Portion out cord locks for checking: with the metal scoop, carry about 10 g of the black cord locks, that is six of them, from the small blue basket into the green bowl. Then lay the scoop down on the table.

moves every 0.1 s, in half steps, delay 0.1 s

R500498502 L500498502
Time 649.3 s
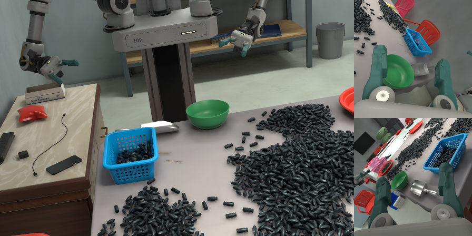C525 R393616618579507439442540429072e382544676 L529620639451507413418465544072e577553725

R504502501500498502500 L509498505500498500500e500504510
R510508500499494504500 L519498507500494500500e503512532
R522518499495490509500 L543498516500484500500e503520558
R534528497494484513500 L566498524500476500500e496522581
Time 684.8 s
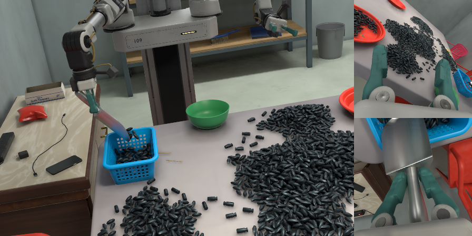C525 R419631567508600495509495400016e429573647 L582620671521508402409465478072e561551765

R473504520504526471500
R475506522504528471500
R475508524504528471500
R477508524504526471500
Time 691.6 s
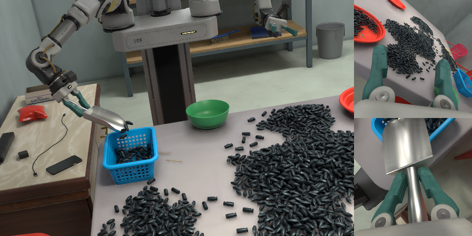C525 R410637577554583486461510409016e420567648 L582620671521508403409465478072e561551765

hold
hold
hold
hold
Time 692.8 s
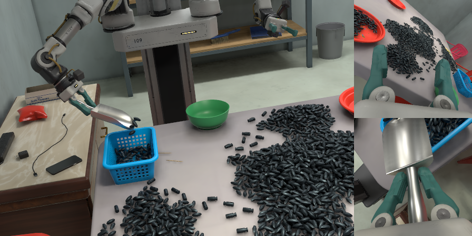C525 R415637580556583491469511405016e423566648 L582620671521508403409465478072e561551765

R554498520500474498500
R562498523500472498500
R569498526500470500500
R575498527500468500500
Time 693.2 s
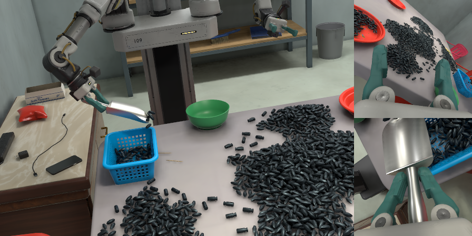C525 R426637583556583501486510401016e429564648 L582620671521508403409465478072e561551765

R579496526500466500500
R581496526500466500500
R583496528500466500500
R585496528498468502500
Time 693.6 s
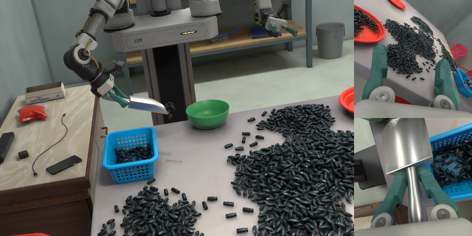C525 R442637588554583514510510401016e438562650 L582620671521508403409465478072e561551765

R583496528498468502500
R579494526498470502500
R573494525498474502500
R566494522498478502500
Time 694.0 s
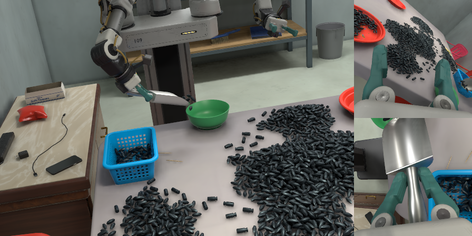C525 R460637594548584525532510406016e447562653 L583620671521508403409464478072e561551765

R558494522500480502500
R549494519500482502500
R541496516498486502500
R532496513498488502500
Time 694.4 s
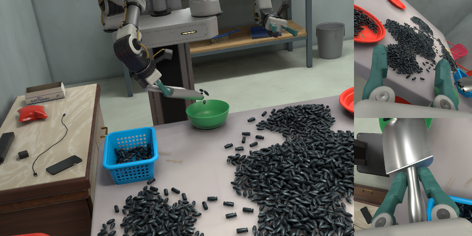C525 R472636598542585531545510411016e453562655 L583620671521508403409464478072e561551765

R522496509
R513496506500496500500
hold
hold
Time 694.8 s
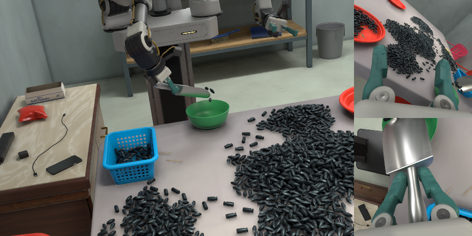C525 R478636600539586533550510414016e456562656 L583620671521508403409464478072e561551765

hold
hold
R501494504495498505500
R505488507492498511500
R514484512485498520500
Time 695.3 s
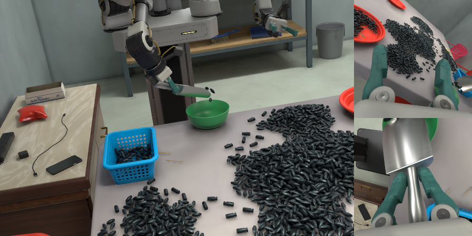C525 R478635600538587532551510414016e457561657 L582620671521508403409465478072e561551765

R519482515482498527500
R523480517478498532500 L498498502
R523480519477498532500
R525482520477496532500
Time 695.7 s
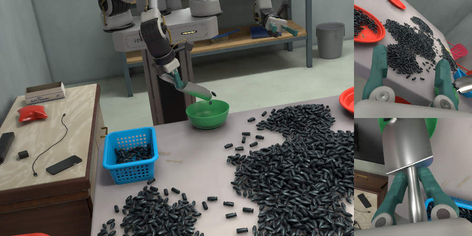C525 R482632602521595521550508414016e465555665 L583620671521508403409464478072e561551765

R528486524477496534500
R530490524477498534500
R532494525477498534500
R534496527477496532500
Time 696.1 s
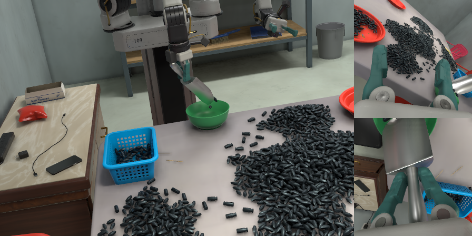C525 R488630606498600505550505414016e475552677 L583620671521508403409464478072e561551765

R536498527477496532500
R536504527477498534500
R536508527477498534500
R537510529477498532500e541560555
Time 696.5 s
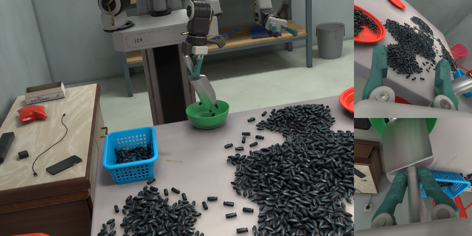C525 R495630612475596488551503414016e484556689 L583620671521508403409464478072e561551765

R539514530477496532500e539576555
R539524532477498532500e530584548
R537532533476498530500
R532534527480498527500
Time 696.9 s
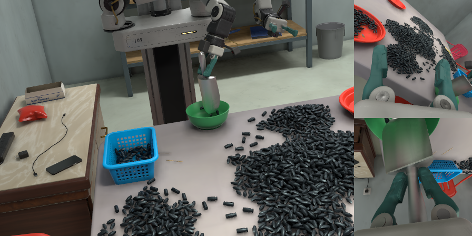C525 R504633618455585473552500415016e491570699 L583620671521508403409464478072e561551765

R526532522483498523500
R516526514487500518500
R509522509488500514500
R501516504492500511500
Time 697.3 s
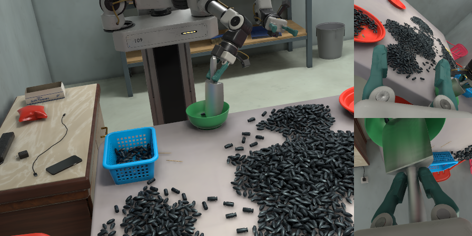C525 R509640622441571462553498415016e493582702 L583620671521508403409464478072e561551765

R496512501491500509500
R491506495495500507500
R489504492497500505500
R491498493497498505500
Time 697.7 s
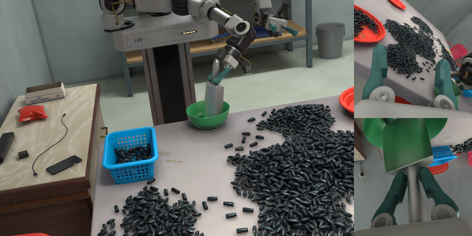C525 R510642623436564458553497415016e492587701 L583620672521508403409464478072e561551765

R496494499495498505500
R501484504495500507500
R503472504
R495454497503500495500e505462505
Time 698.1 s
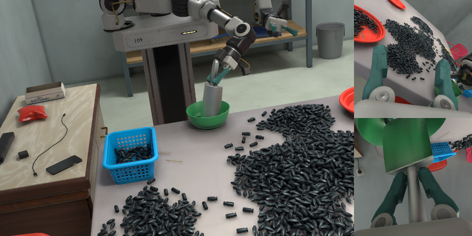C525 R509641622434561456554497416016e492588701 L583620671521508402409464478072e561551765

R485444492510500486500e506446515
R482448491512500484500e505454509
R487460492508500489500e503474504
R493476495505500493500e500488502
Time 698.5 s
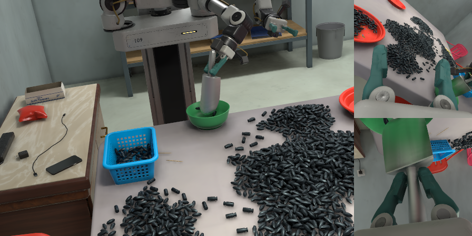C525 R507632621438567459553498416016e493580704 L582620671521507402409464478072e561551765

hold
hold
hold
hold
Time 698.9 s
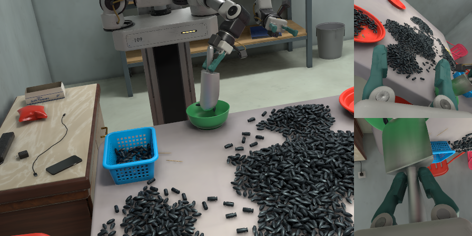C525 R507629620440570461553498415016e493578704 L583620671521508402409464478072e561551765

hold
hold
R496498501
hold
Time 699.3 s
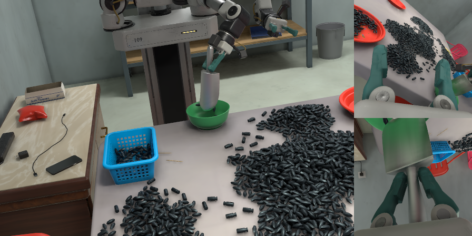C525 R507629620440570461553498415016e493578704 L583620671521508403409464478072e561551765

hold
hold
hold
R498498500498502500500e498482488
Re496468484
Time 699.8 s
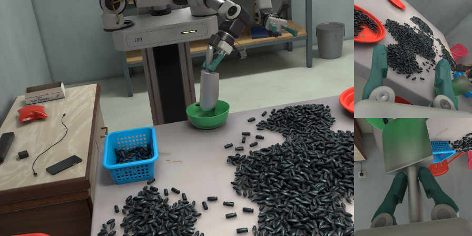C525 R506629620440570461553498415016e493578704 L583620671521508402409464478072e561551765

R498498500500500500500e494464485
R495496505499496496500e498468502
R489496508497492490500
R482494515493488481500
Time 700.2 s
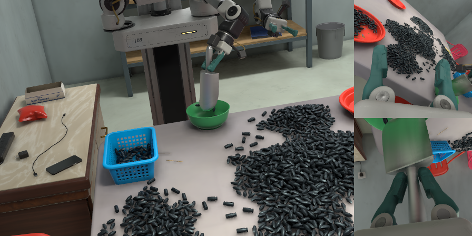C525 R506629620442570459554496416016e492572702 L583620671521508403409464478072e561551765

R473494520492482473500
R467496521492478471500e492454580
R465498522489478469500e489466576
R464500518489480469500e486470565
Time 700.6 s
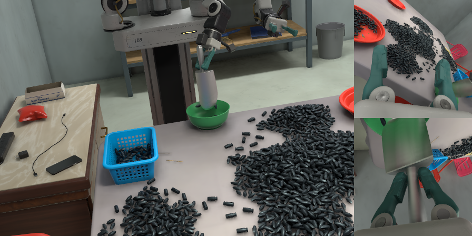C525 R501629624462577449563481424016e491562715 L582620671521507402409464478072e561551765

R464502516489480467500e479456546
R463506512489478467500
R463510512489478467500
R461516510489480469500
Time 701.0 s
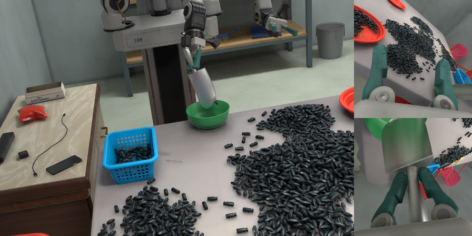C525 R494630627489578439567460437016e487552725 L583620671521507402409464478072e561551765

R463520508492480471500
R472522504492484477500
R484524502493488483500
R490534503497494490500
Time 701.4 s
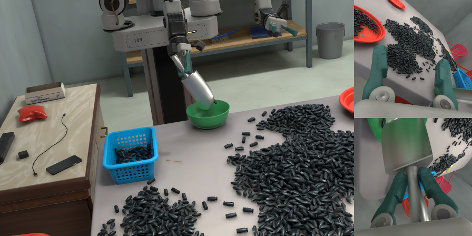C525 R487635628510574434565445448016e472531706 L582620671521508402409465478072e561551765

R493540505
R494534501
R493524495
R490512489
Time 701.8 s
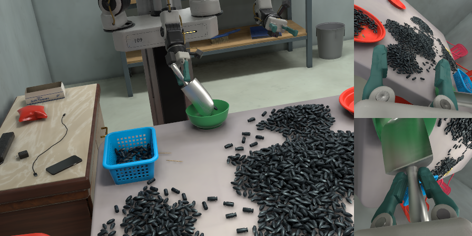C525 R486642628513573433564442450016e472533697 L583620671521508403409464478072e561551765

R488506486
R487502484
R487500482
R489498481e489498479
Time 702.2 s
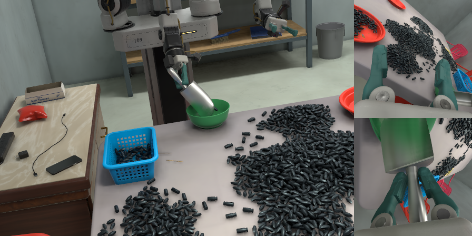C525 R484644625514573433564442450016e471534693 L582620671521508402409464478072e561551765

R489496481e485496478
R492488487
R497476492
R503460495e475472512
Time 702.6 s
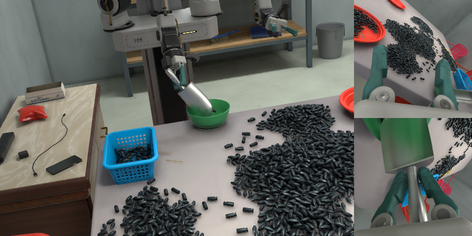C525 R483642622513573433564442449016e469534689 L582620671521508402409464478072e561551765

R506446497
R504450497
R504462497
R502478498
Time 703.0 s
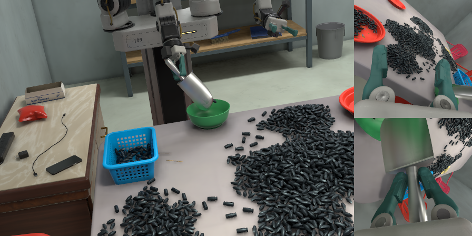C525 R484633621513573434564443449016e464528693 L582620671521507402409464478072e561551765

hold
hold
hold
hold
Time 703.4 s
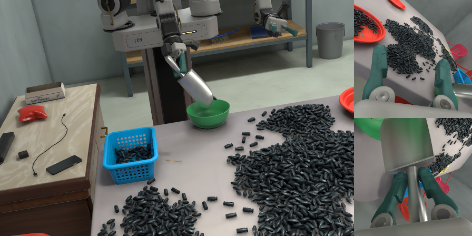C525 R484631621513573433564442450016e463527695 L583620671521508402409464478072e561551765

R500490498501498506500
R503478493502496512500
R508462487505496521500
R515450478506494529500
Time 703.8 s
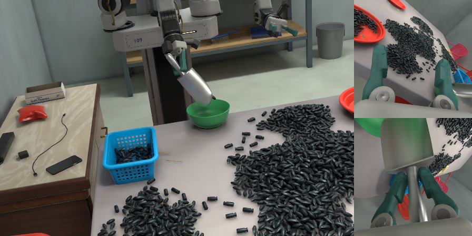C525 R485629620510575435568447450016e465527698 L582620671521508403409465478072e561551765

R520446469505492534500
R514454461504492538500
R503470455506492540500
R498482450506492540500
